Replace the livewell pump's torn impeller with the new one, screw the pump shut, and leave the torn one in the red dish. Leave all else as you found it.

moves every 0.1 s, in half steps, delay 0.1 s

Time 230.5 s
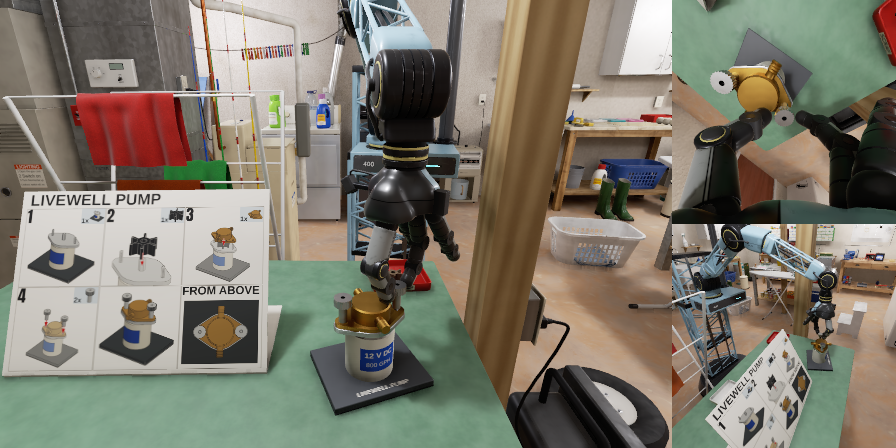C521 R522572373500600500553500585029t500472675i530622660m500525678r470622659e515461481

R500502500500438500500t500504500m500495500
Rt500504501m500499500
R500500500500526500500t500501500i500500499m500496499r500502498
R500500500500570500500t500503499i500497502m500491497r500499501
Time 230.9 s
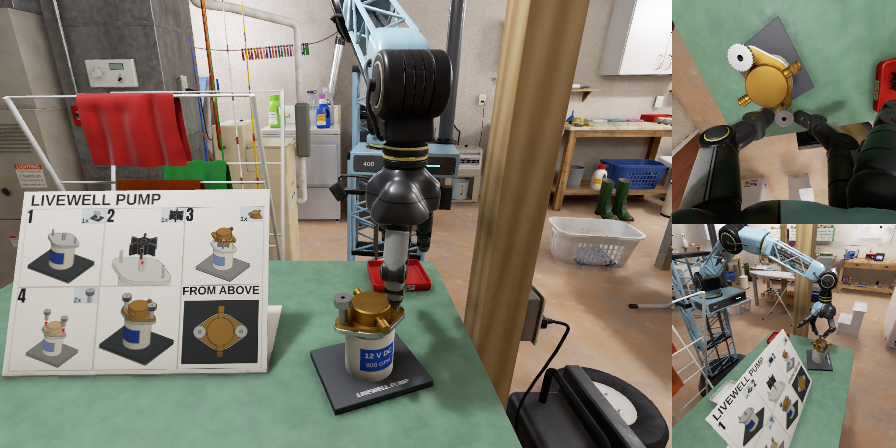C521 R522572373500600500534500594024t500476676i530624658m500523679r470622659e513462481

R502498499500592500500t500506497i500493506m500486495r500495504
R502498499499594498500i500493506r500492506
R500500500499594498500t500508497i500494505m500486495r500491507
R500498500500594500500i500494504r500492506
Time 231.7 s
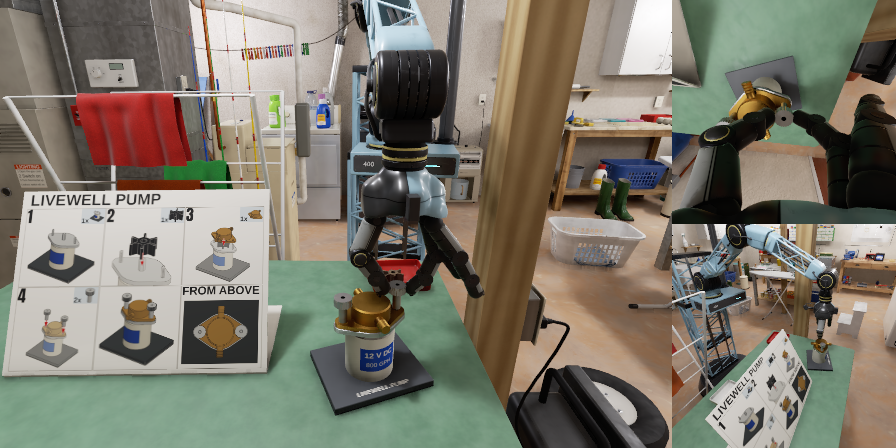C521 R522572373500600500600500498021t500476675i530604673m500520678r470607671e524459481

R500498500500594500500
R500498500500594500500r500494503
R500498500502594499500r500494503
R500498500500592500500
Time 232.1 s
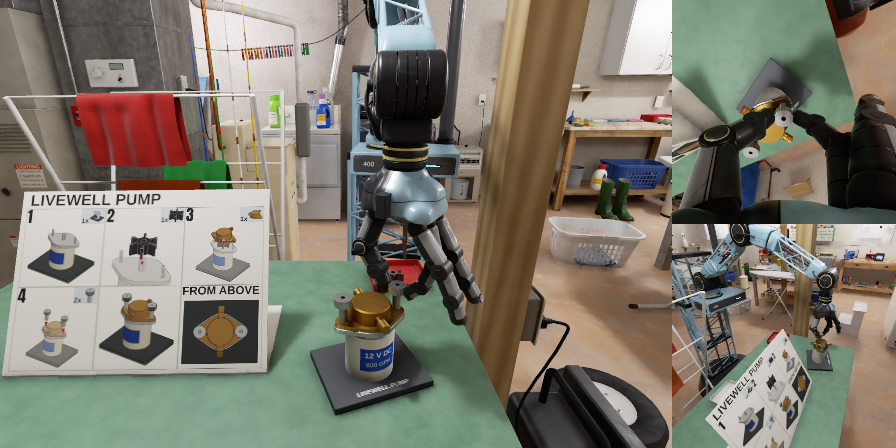C521 R522572373500600500571500430021t500476675i530605672m500520678r470599674e532458480

R502498499500592500500r500496502
R502498499500594500500
R502498499500594500500
R500498500500592500500
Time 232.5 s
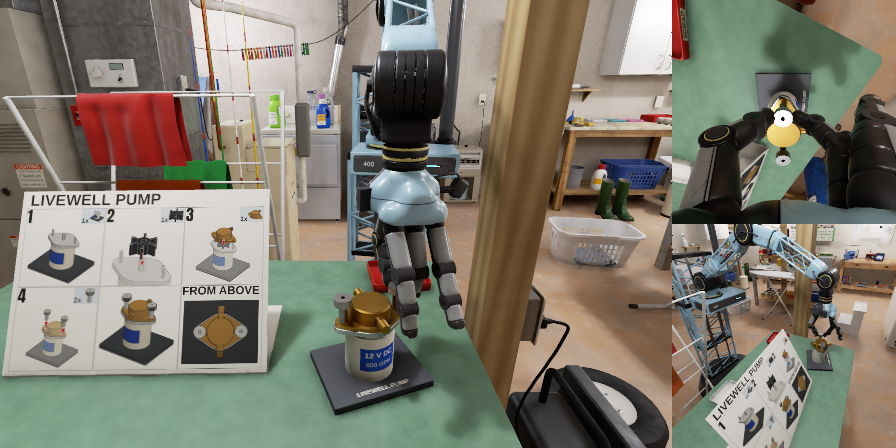C521 R521572373500600500521500402021t500476675i530605672m500520678r470596676e537458479

R501498502500592500500
R503498501499588498500t500506498i500502498m500491497r500499500
R503498501500562500500t500502499i500501499m500497499e526504497
R503498501500532500500t500499500i500501500m500500499r500501500
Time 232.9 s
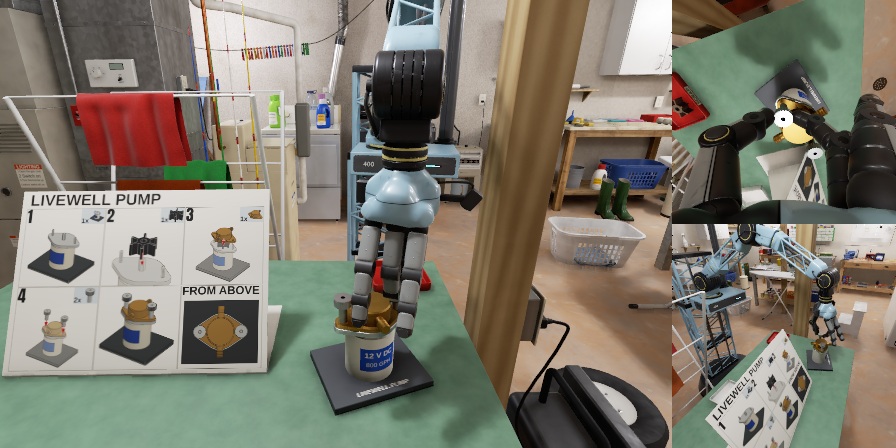C521 R521572373500600500459500409021t500476675i530603673m500520678r470595676e543459479

Rm500500499r500501500
R500498500500502500500t500499500m500500499
Rt500499500m500501500
Rt500496500m500503500r500502499
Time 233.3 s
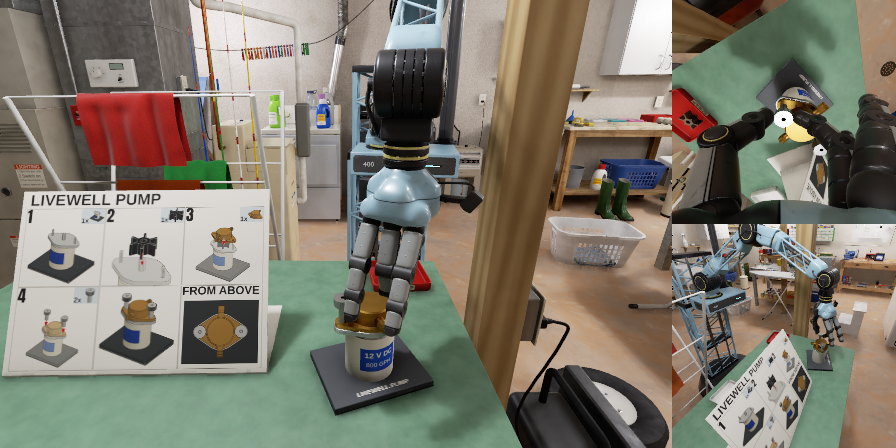C521 R522572373500600500451500413025t500474675i530604672m500522678r470596676e545459478

Rt500496500m500504500
R498500501500482500500i500504498r500506497
R500500500500448500500t500499500i500512492r500516491
R498500501500420500500i500512491m500501500r500520487
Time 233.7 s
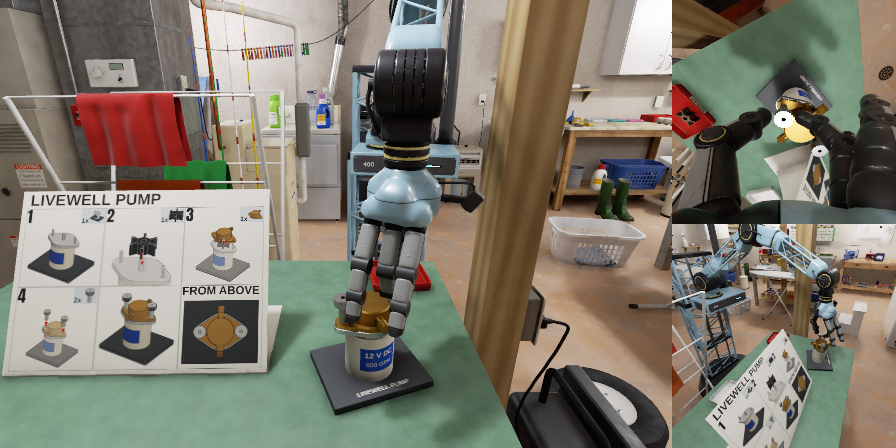C521 R522572373500600500466500406032t500471675i530609669m500526678r470603673e544459478

R498500501500408500500m500501500r500518487
R498500501500406500500i500505496r500512490
R500500500500406500500i500507495r500508494
R498500501500408500500i500506496
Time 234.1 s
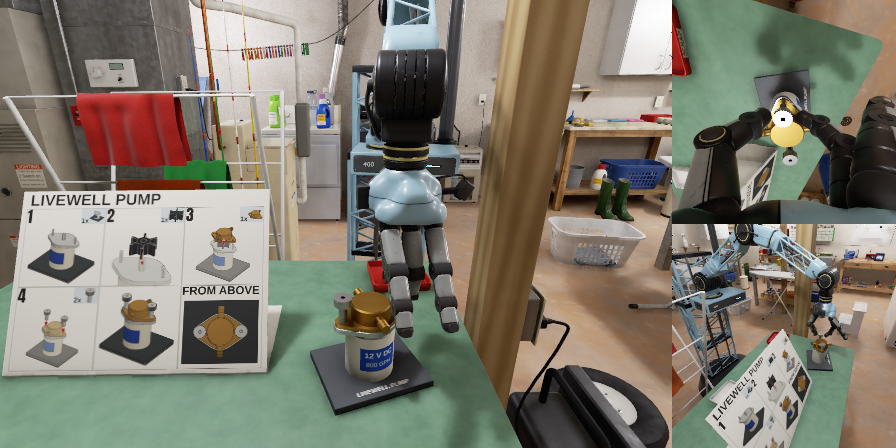C521 R522572373500600500531500405033t500471675i530616665m500527678r470622659e537458479

R500500500500408500500i500505496r500502498
R498500501500408500500i500506495
R500500500500406500500r500501499
R500500500500406500500i500504496e476502502
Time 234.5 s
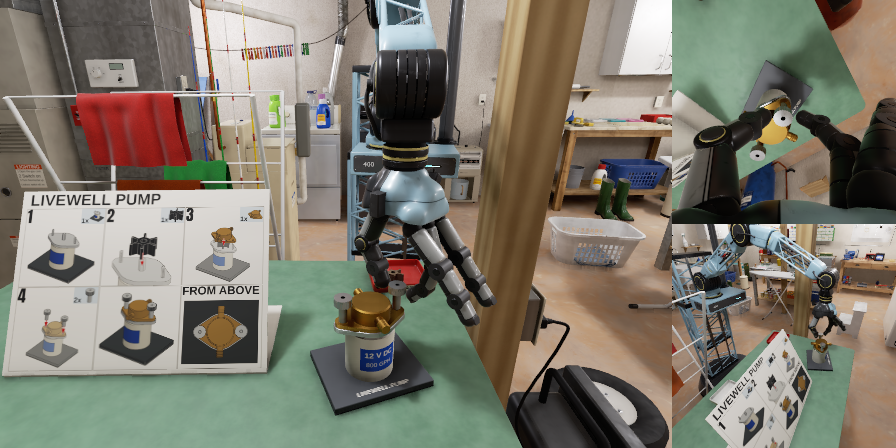C521 R522572373500600500583500445033t500471675i530622659m500527678r470624657e530458480

R500500500500408500500
R500500500500408500500i500503497
R498500501500408500500i500505496
R498498501500408500500
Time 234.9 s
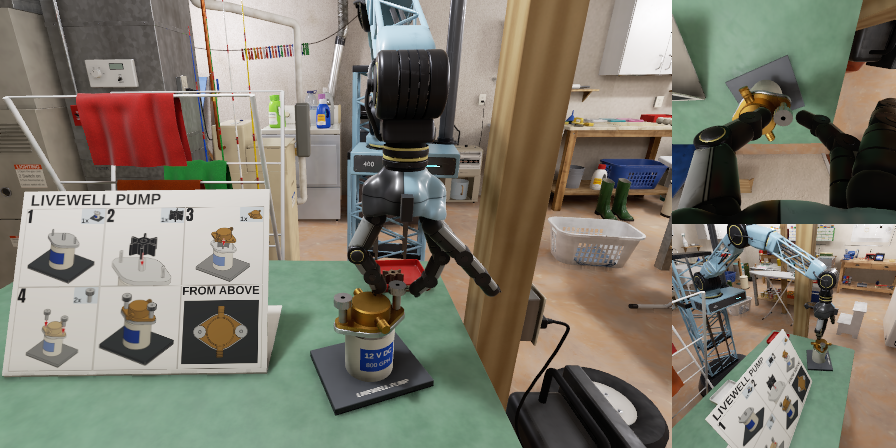C521 R522572373500600500600500508033t500471675i530622659m500527678r470625657e524459480

R500498500498408501500i500503497
R500500500498406501500
R500500500500406500500
R500500500500408500500t500502500m500497500
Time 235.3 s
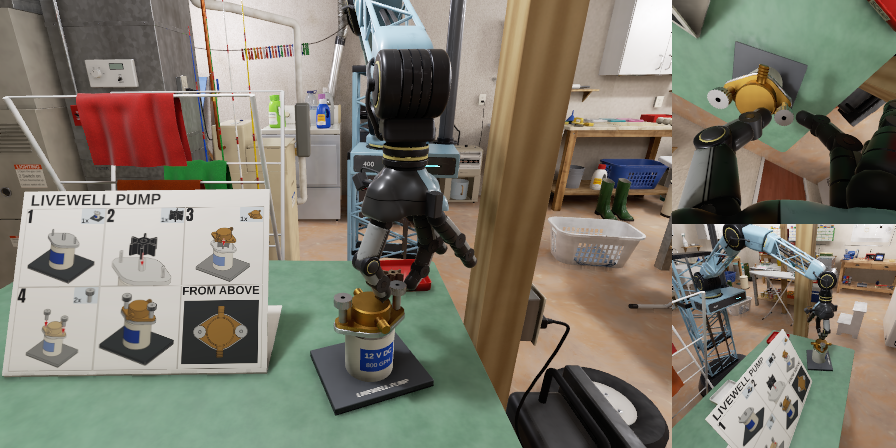C521 R522572373500600500573500568033t500471675i530625656m500527678r470625657e518460481

R500500500500408500500t500504500m500495500
R498500501500422500500
R500500500500452500500t500504500m500496500
R500500500500496500500t500504500m500499500
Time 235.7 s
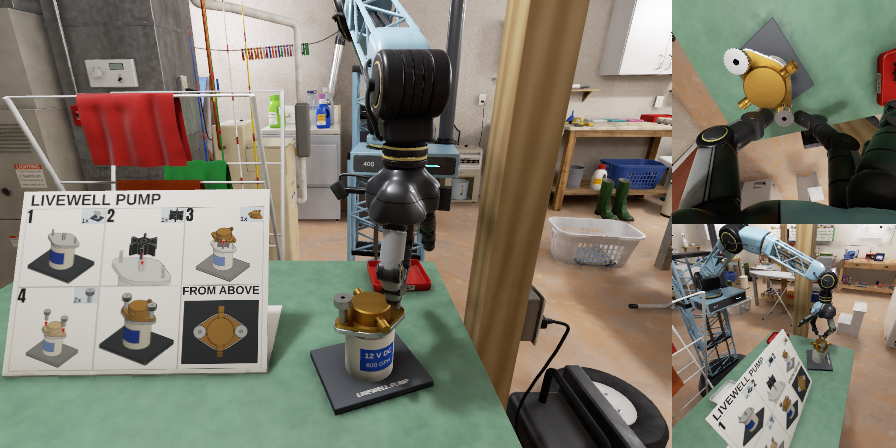C521 R522572373500600500528500596025t500475675i530625656m500523678r470625657e513462481

R500500500500544500500t500501500i500499501m500496499r500499501
R500500500500580500500t500503499i500495505m500491497r500495504
R502500499500594500500t500506498i500493506m500487495r500493506
R502498499500594500500i500493506r500492506
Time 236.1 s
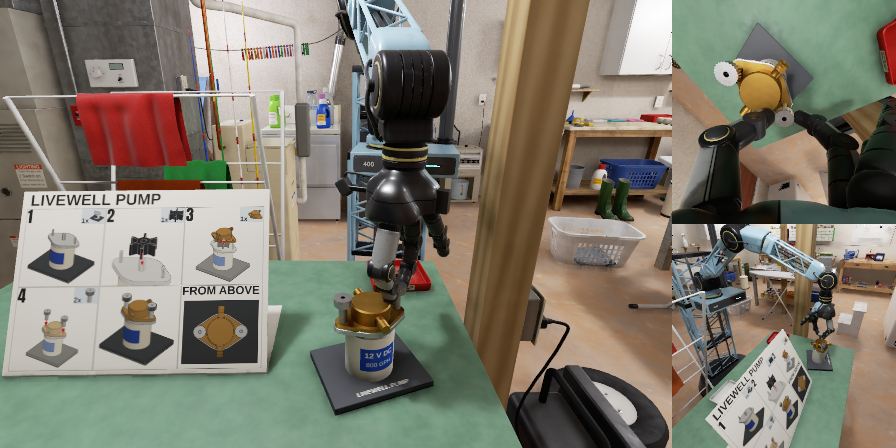C521 R522572373500600500561500579022t500476675i530623659m500522678r470622659e516461481

R502498499500594500500t500507498i500492506m500487496r500492506
R500498500499594498500i500492506r500492506
R500498500499592498500i500492506r500492505
R499498498500592500500i500492505r500492505
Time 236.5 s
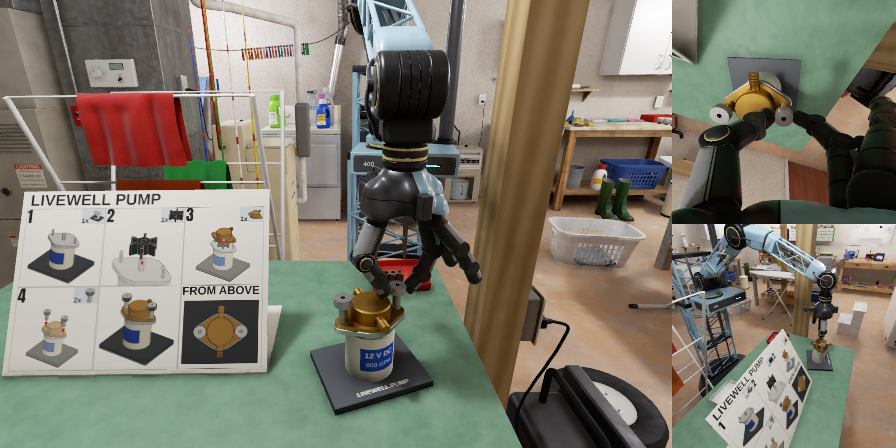C521 R522572373500600500597500524021t500476675i530613666m500521678r470612666e522459481

R499498498500594500500i500492505r500492505
R500498500500594500500i500493504r500492505
R500498500500592500500i500493504r500492505
R500498500502592499500i500494503r500492504
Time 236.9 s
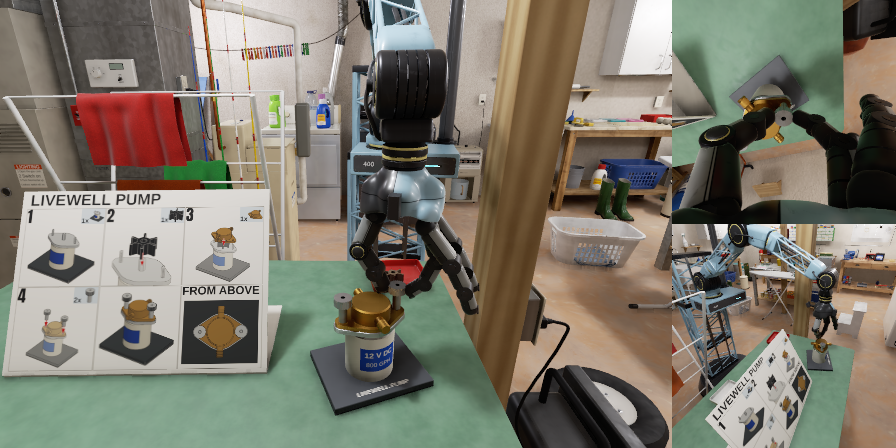C521 R522572373500600500591500459021t500476675i530604672m500520678r470603673e528458480

R502498499500594500500
R500498500500594500500i500496502e538500495
R502498499500592500500i500496501r500498501
R500500500500592500500
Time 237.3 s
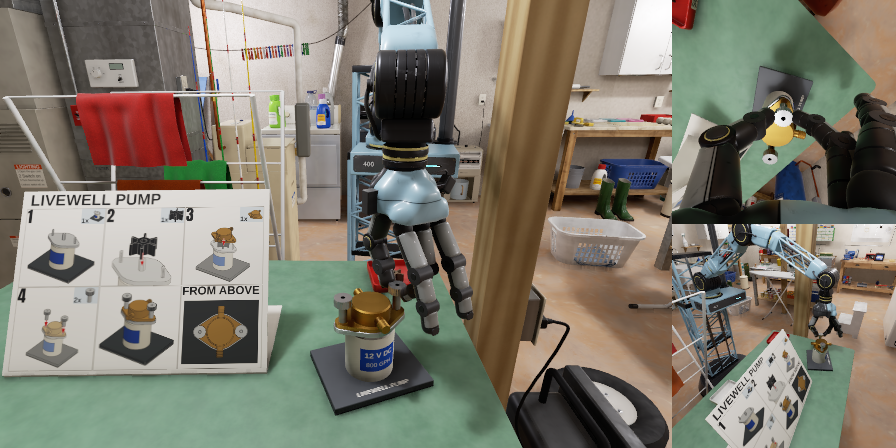C521 R522572373500600500539500408021t500476676i530597675m500520678r470596676e536458479

R500498500500594500500i500497501m500489496
R500498500500594500500
R500498500500592500500
R501498502500578500500t500505499m500494498
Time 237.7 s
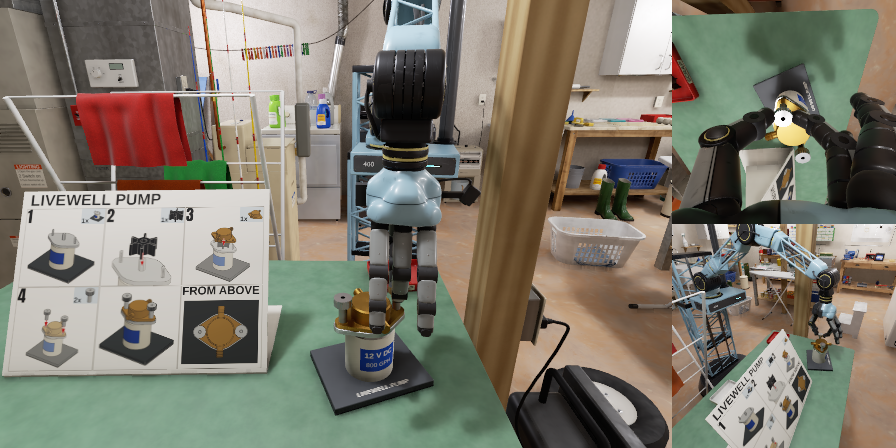C521 R521572373500600500473500404021t500476676i530594676m500520678r470595676e543459478

R503498501500550500500t500501500i500501500m500499500
R502498499500522500500t500499500m500501500
hold
R500500500t500499499m500500499
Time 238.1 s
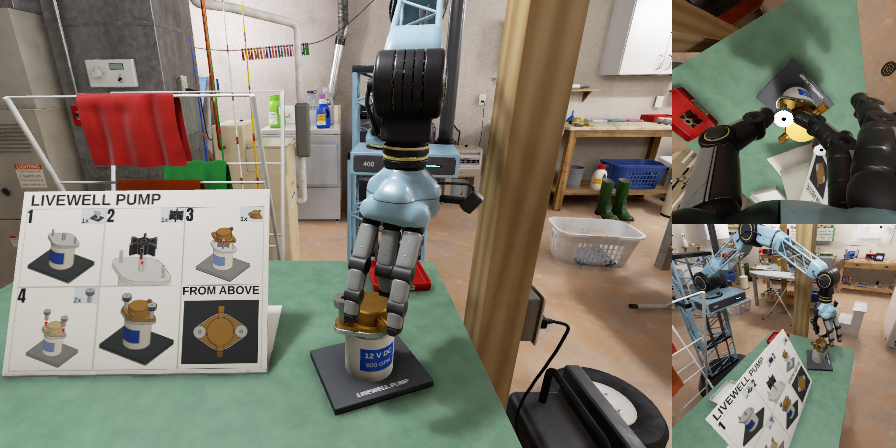C521 R522572373500600500452500412024t500474676i530595676m500522678r470595676e545459478

Rt500499500m500501500
Rt500496500m500503500
R500500500500498500500m500503500
R500500500500470500500i500507496m500504500r500507497
R500500500500434500500t500499500i500516491r500517491
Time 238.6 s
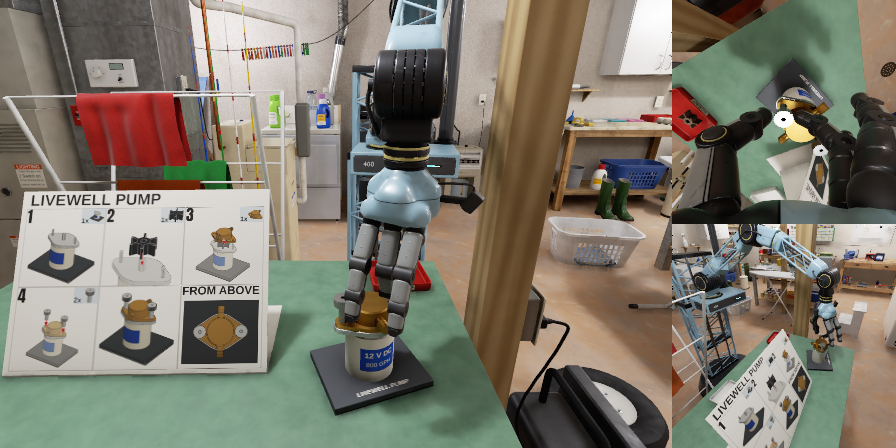C521 R522572373500600500458500409031t500471676i530597675m500525678r470597676e544459478

R498498501500412500500i500522487r500520488
R498500501500408500500i500518488r500519487
R498500501500406500500i500512490r500512491
R498500501500406500500r500508493
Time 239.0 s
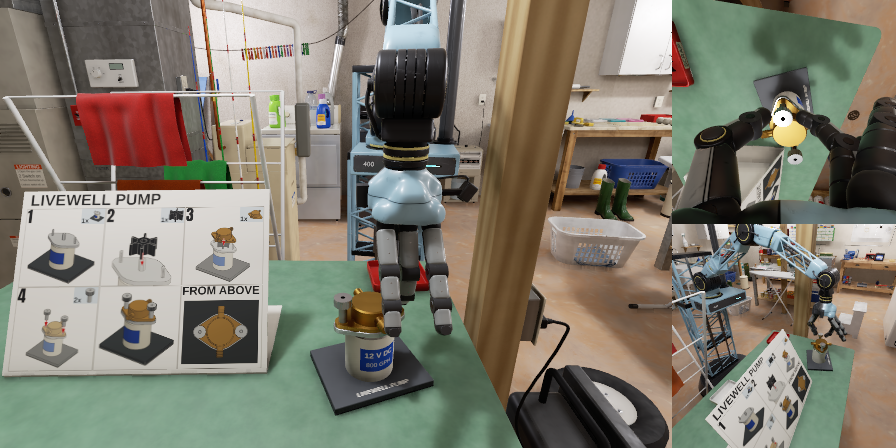C521 R522572373500600500521500402033t500471676i530618663m500527678r470620661e538458479

R498498501500408500500i500503497r500504496
R501500502500408500500r500504497e477500504
R500500500500406500500r500503497
R500500500500406500500i500505496r500504496
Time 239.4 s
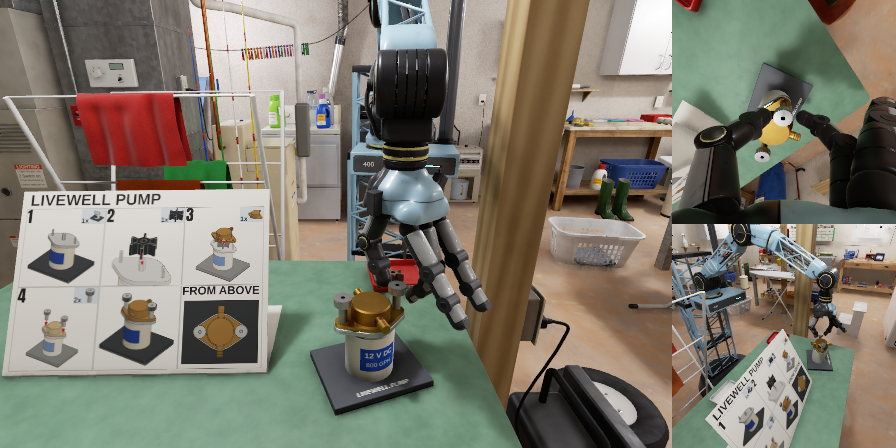C521 R522572373500600500572500430033t500471676i530616665m500527678r470622659e533458480

R498500501500408500500i500506495r500502498
R498500501500408500500i500505496
R500500500500408500500i500505496
R500500500500408500500i500505496
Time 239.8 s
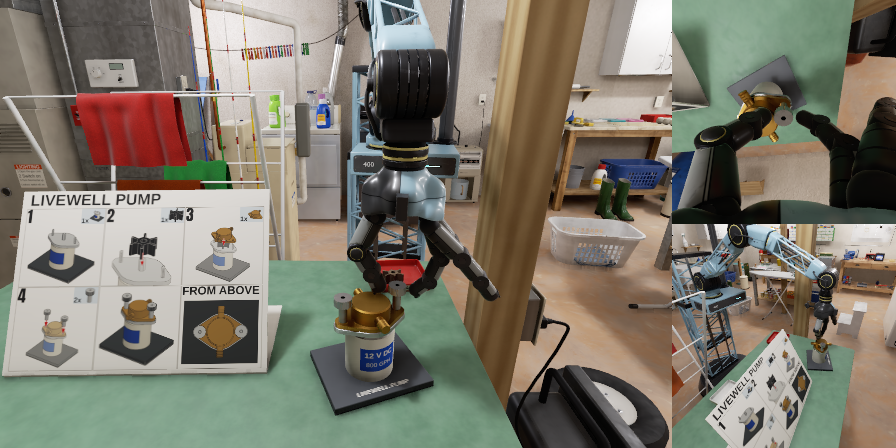C521 R522572373500600500599500490033t500471676i530619662m500527678r470624657e527459480

R500500500500408500500i500505496
R500500500500406500500
R498500501500406500500i500502498
R500500500500408500500t500501500m500499500
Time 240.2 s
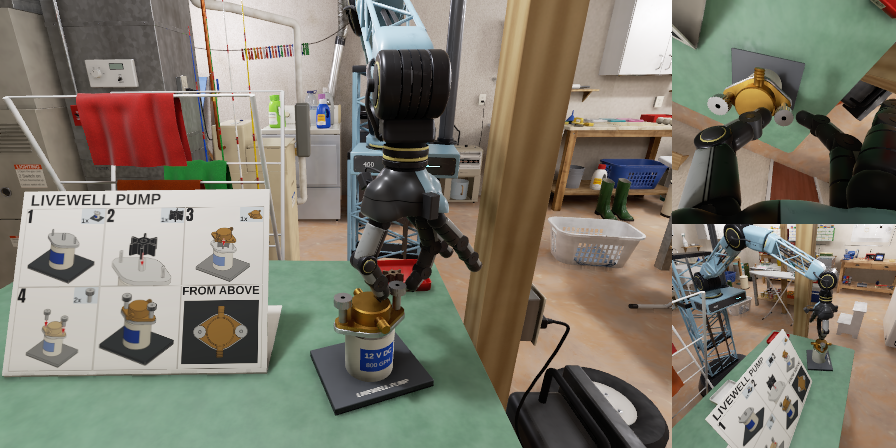C521 R522572373500600500584500554033t500471676i530623659m500527678r470624657e520460481

R500498500500408500500t500504500m500495500
R500500500500410500500t500505500
R500500500500432500500t500505500m500495500
R500500500499466498500t500501500m500498500
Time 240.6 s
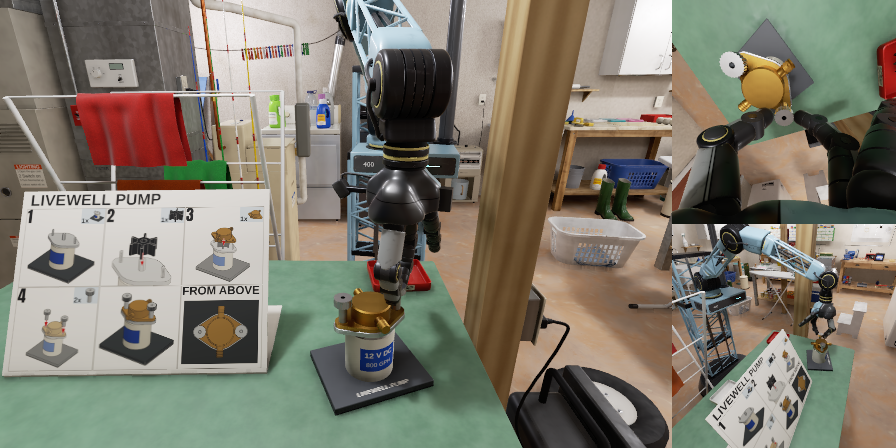C521 R522572373500600501535500594025t500474676i530622659m500523678r470624657e514462481

R500498500499516498500t500503499i500501499m500494498r500498502
R500500500500562500500t500506498i500497502m500489496r500493506
R502500499500588500500t500508497i500493505m500486495
R502500499500594500500i500492506r500492506
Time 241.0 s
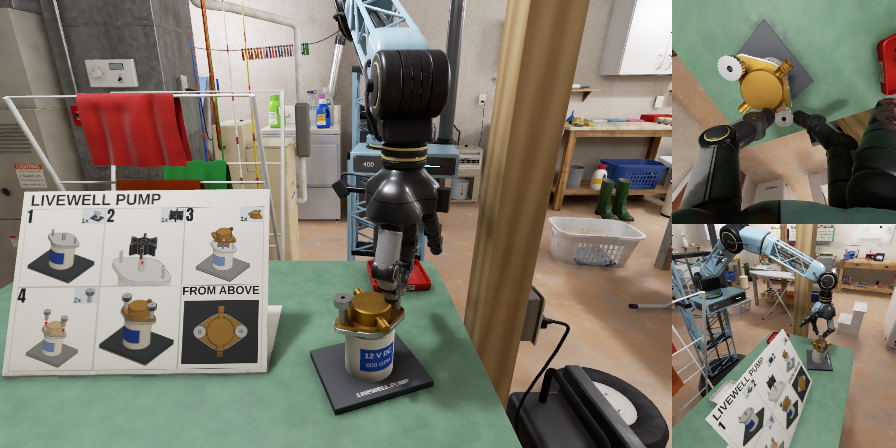C521 R522572373500600500559500581021t500477675i530616665m500521678r470619661e516461481

R500498500500594500500t500507498i500495504r500492506
R500498500500594500500i500498501r500492506
R502498499500594500500r500492505
R499498498500594500500i500499500r500492505
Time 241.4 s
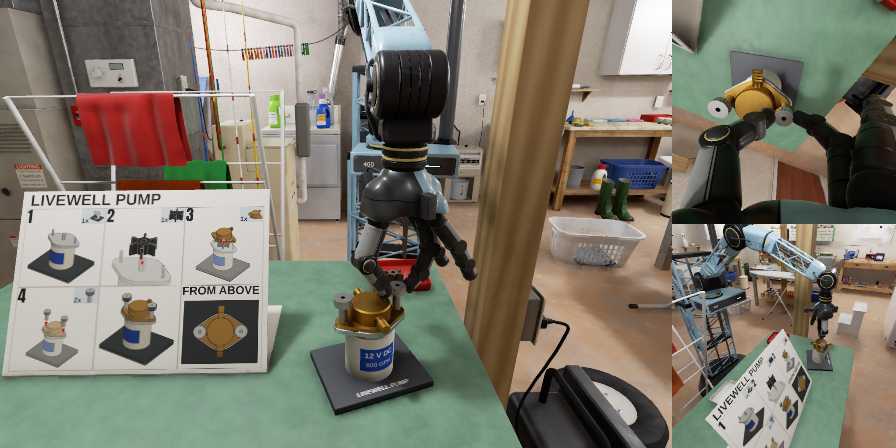C521 R522572373500600500596500526021t500477675i530608670m500521678r470610668e522459481

R499498498500594500500i500495503r500492505
R500498500500594500500i500493504r500492505
R500498500500592500500i500493504r500492504
R502498499500592500500e538496495
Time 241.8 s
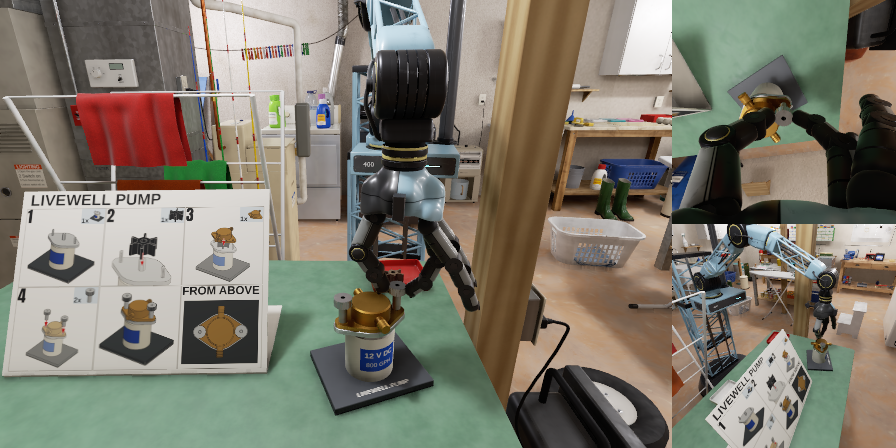C521 R522572373500600500595500468021t500476675i530603673m500520678r470601674e527459480

R502498499500594500500i500496502
R502498499500594500500r500497501
R500500500500592500500
R500498500500592500500t500508497i500498501
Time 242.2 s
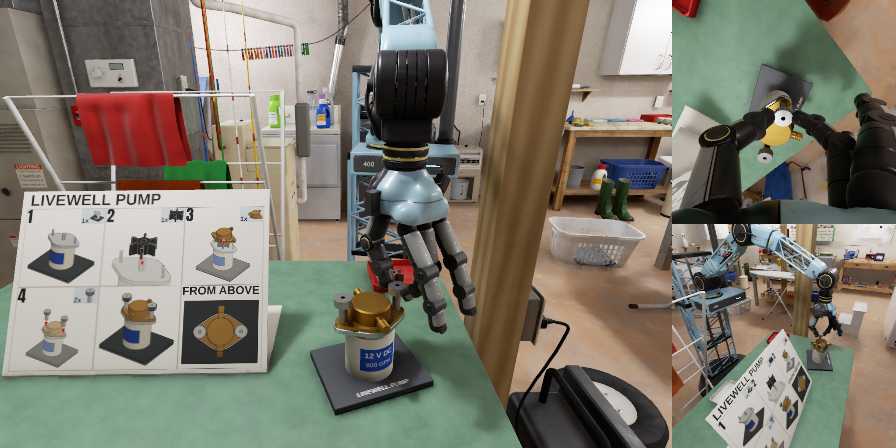C521 R522572373500600500555500416021t500476676i530599675m500520678r470596676e534458480

R500498500500594500500
R500498500500594500500
R500498500500592500500
R502498499499590498500t500507498i500499500m500490497
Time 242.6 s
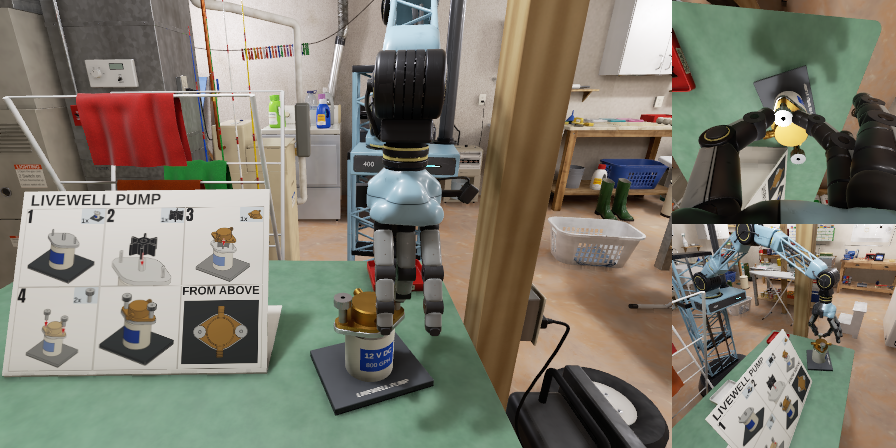C521 R522572373500600500483500401021t500476675i530598675m500520678r470595676e542459479

R500498500499568498500t500503499m500496499
R500498500500538500500t500499500i500501500m500500499
Rm500500499
R502500499500502500500t500499500m500501500
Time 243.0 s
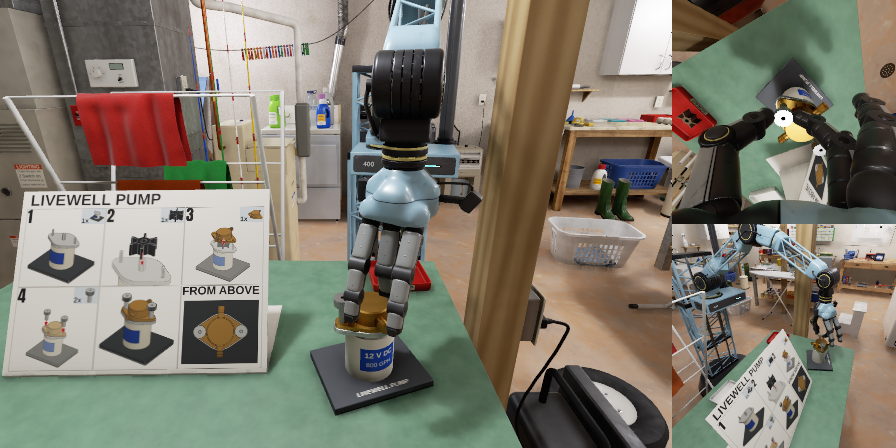C521 R521572373500600500452500412023t500475676i530598675m500521678r470595676e544459478

Rt500499500m500501500
R501500502500500500500t500498500m500502500
Rt500496500m500503500
R500500500500490500500t500497500
R498500501500456500500t500499500i500508495m500503500r500510495
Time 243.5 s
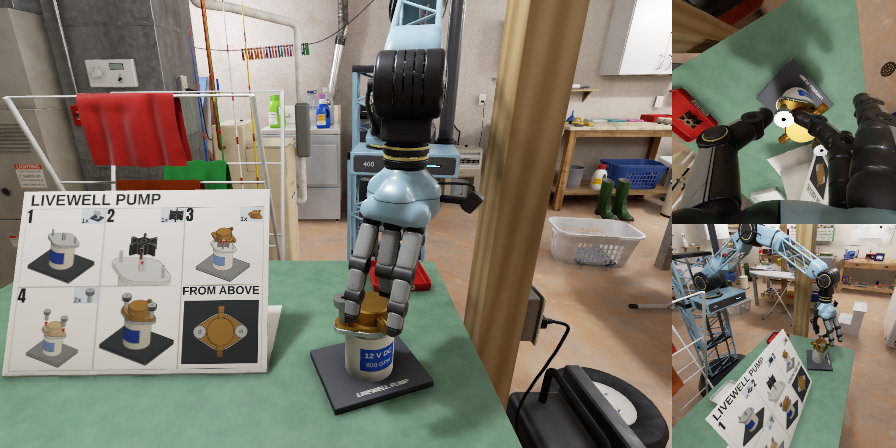C521 R522572373500600500452500412029t500472676i530598676m500524678r470595676e544459478

R498500501500424500500i500513492r500519489
R498498501500408500500i500515491r500520488
R500500500500406500500i500515489r500518488
R500500500500406500500i500512491r500511492e476498502
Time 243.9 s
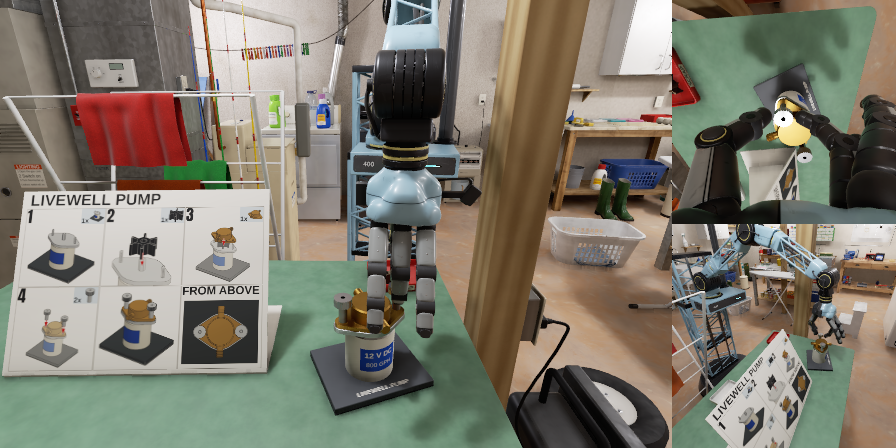C521 R522572373500600500494500400032t500471676i530610668m500526678r470611667e540458479

R498500501500406500500i500508493r500507494
R500498500500406500500i500509492
R498500501500408500500i500505496r500503497
R498500501500408500500i500505496
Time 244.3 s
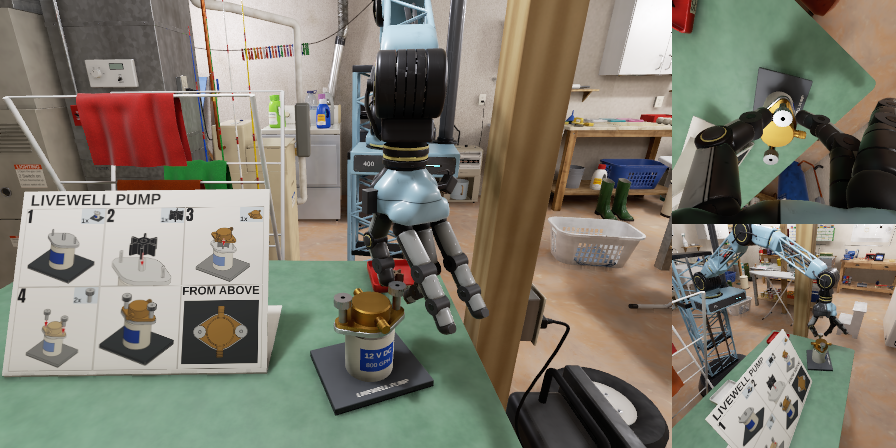C521 R522572373500600500565500424032t500471676i530621660m500526678r470623658e533458480

R498500501498408501500i500503497r500501499
R500500500498408501500i500501499
R500500500500408500500i500502498
R500500500500406500500
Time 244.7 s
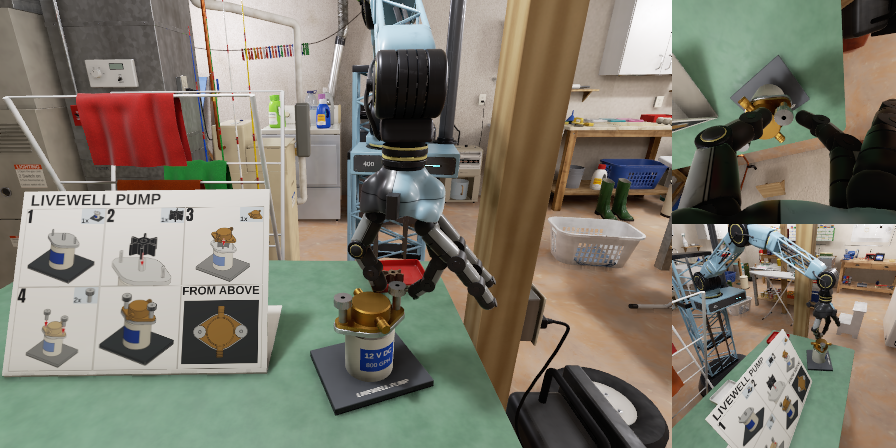C521 R522572373500600500596500472032t500471676i530623659m500526678r470624657e528458480

R500500500500406500500
R498500501500408500500
R500500500500408500500
R500500500500408500500
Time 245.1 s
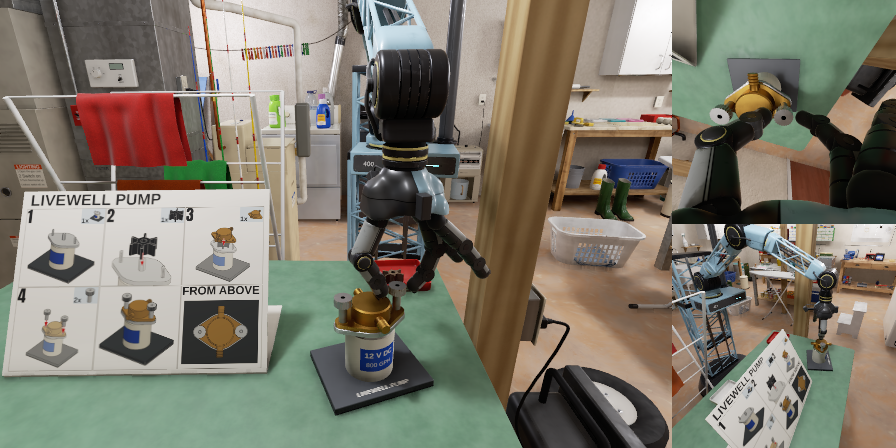C521 R522572373500600500593500537032t500471676i530623659m500526678r470624657e521460481

R498498501498408501500t500502500i500502498m500498500
R500498500498408501500t500505500m500496500
R500500500500416500500m500496500
R500502500500444500500t500505500i500502498m500496500
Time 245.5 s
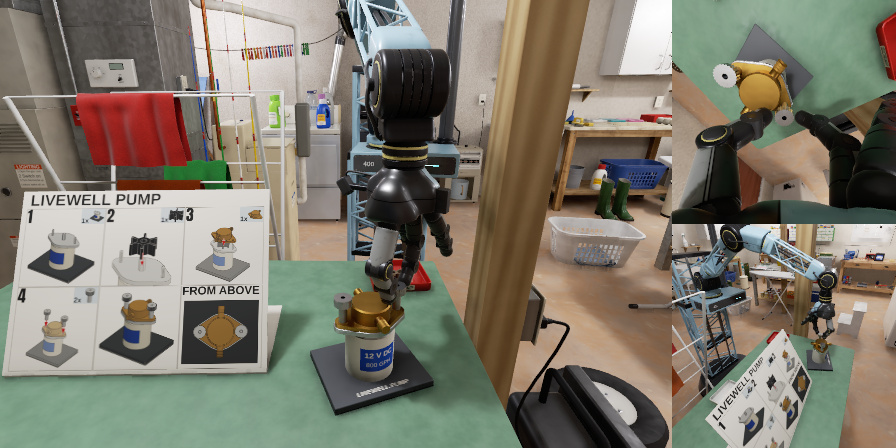C521 R522572373500600500543500590027t500474676i530622659m500524678r470624657e514462481

R500502500500484500500t500502499m500497499r500499501
R500498500500536500500t500504498i500499500m500492497r500496504
R500500500500574500500t500507497i500495504m500487495r500493506
R500498500500592500500i500493506r500492506
